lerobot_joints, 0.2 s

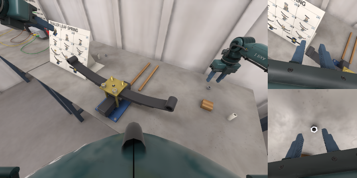R joints 80 53 -83 56 -94 86 8, 550 -466 71, 0 1 -100, -8 -100 -1, 46. L joints 91 70 -61 107 -102 74 26, 544 335 351, 74 -14 -66, -18 -98 0, 32. Torso joints 406. Base. Head 0 48. Camera 108 0 482, 67 0 -74, 0 -100 0
{"right_j1.pos": 80.3, "right_j2.pos": 53.0, "right_j3.pos": -82.8, "right_j4.pos": 56.4, "right_j5.pos": -93.9, "right_j6.pos": 86.3, "right_j7.pos": 8.0, "right_grip.pos": 42, "left_j1.pos": 90.7, "left_j2.pos": 69.9, "left_j3.pos": -61.1, "left_j4.pos": 106.5, "left_j5.pos": -102.4, "left_j6.pos": 74.0, "left_j7.pos": 25.9, "left_grip.pos": 29, "t1.pos": 406.3, "forward.pos": 0.0, "left.pos": 0.0, "turn_left.pos": 0.0, "pan.pos": -0.1, "tilt.pos": 48.0}

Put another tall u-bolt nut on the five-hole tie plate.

{"right_j1.pos": 78.3, "right_j2.pos": 53.9, "right_j3.pos": -82.9, "right_j4.pos": 57.8, "right_j5.pos": -93.9, "right_j6.pos": 84.3, "right_j7.pos": 9.5, "right_grip.pos": 42, "left_j1.pos": 90.7, "left_j2.pos": 69.9, "left_j3.pos": -61.1, "left_j4.pos": 106.5, "left_j5.pos": -102.5, "left_j6.pos": 74.0, "left_j7.pos": 25.9, "left_grip.pos": 29, "t1.pos": 406.2, "forward.pos": -0.1, "left.pos": 0.0, "turn_left.pos": 0.0, "pan.pos": -0.1, "tilt.pos": 47.9}
